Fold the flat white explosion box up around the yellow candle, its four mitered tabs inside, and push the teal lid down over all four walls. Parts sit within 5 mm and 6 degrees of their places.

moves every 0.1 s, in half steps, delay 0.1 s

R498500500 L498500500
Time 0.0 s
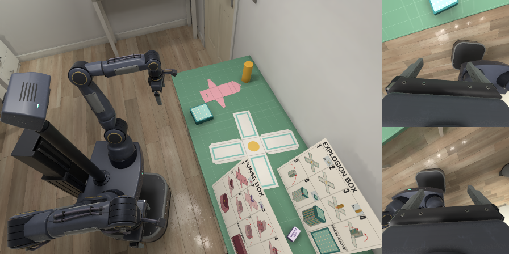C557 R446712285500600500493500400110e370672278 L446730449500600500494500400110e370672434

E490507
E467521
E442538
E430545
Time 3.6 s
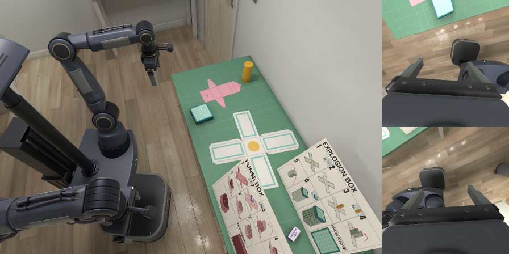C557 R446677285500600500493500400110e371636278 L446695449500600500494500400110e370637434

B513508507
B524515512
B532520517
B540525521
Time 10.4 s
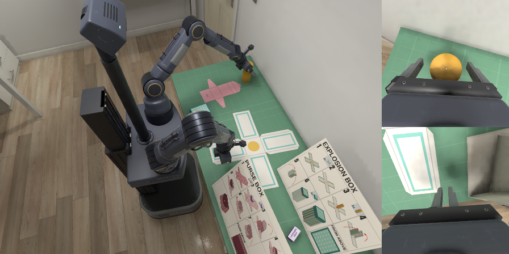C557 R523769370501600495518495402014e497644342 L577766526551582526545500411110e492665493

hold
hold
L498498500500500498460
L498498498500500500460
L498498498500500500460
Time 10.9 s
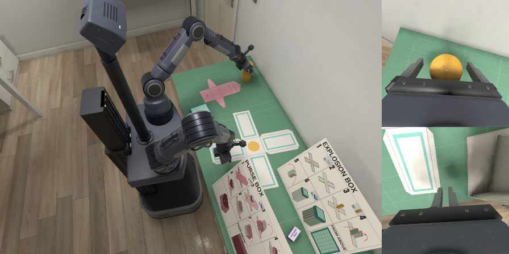C557 R523769370501600495518495402014e497644342 L577766526551582526545500411110e492665493

hold
L498498500500500500460
L498498500500500500460
L498498500500500500460
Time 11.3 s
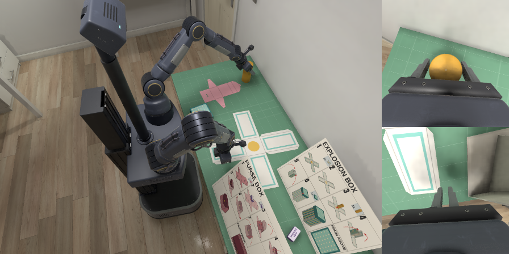C557 R523769370501600495518495402014e497644342 L577766526551582526545500411071e492665493

L498498500500500500460
L498498498500500500490
L498498498500500500490
L498498498500500500490
hold
L498496498
L498488498
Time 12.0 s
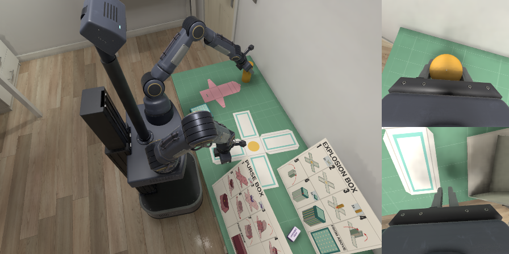C557 R523769370501600495518495402014e497644342 L577766526551582526545500411055e492665493

L498476498
L497462493
L497454483500502498500
L497454461500508498500
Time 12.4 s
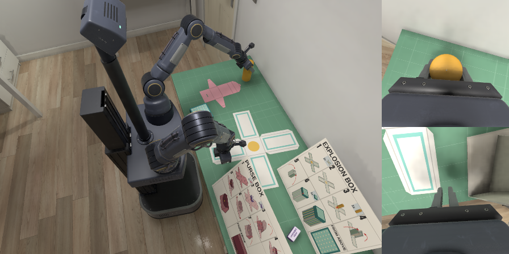C557 R523769370501600495518495402014e497644342 L577762525551582526545500411055e490663493

L497460440500512500500
L497474418500516500500
L498488402500518500500
L498496390500520500500
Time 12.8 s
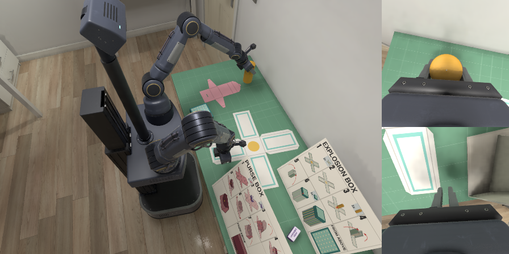C557 R523769370501600495518495402014e497644342 L576755508554582520535500406055e486655486

L496496389500522500500
L494496391500522500500
L496496389500522500500
L496498389500520500500e508492459
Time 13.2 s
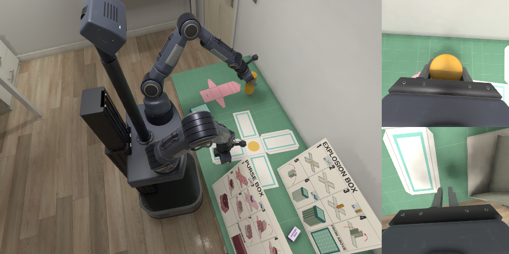C557 R523769370501600495518495402014e497644342 L576755488556582512521500402055e487652479

L496498389500520500500
L494498389500522500500
L494498391500522500500
L496498391500522500500
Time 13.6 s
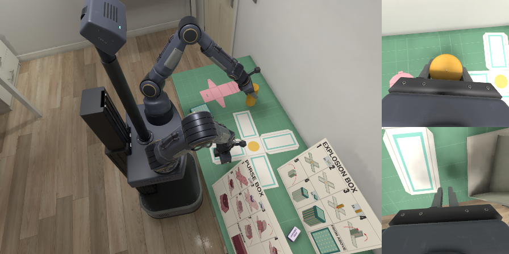C557 R523769370501600495518495402014e497644342 L575755461557582502504500400055e488650466

L496498391500522500500
L494498391500520500500
L494496389498520500500
L494496389498522500500
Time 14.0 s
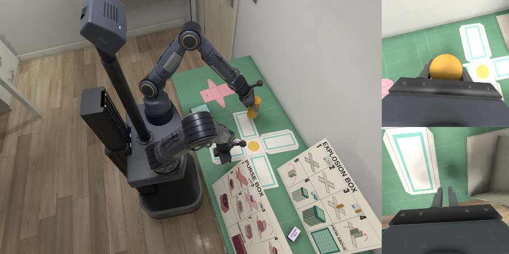C557 R523769370501600495518495402014e497644342 L574755441557582495490500400055e489649459

L494496389500522500500
L494496391500522500500
L493496393500522500500
L494502399500520500500
